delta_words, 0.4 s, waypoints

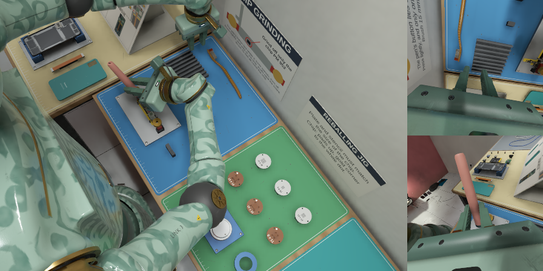R -165 866 485, -83 46 33, 36 -1 93, 19. L 8 888 643, -1 100 0, -87 -1 -50, 27. Base. Camera 990, 3 93 37, 100 -3 0

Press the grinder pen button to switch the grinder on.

R left 2 down 31 away 1 cw 1 tipleft 1 close 18 L right 0 B500500500
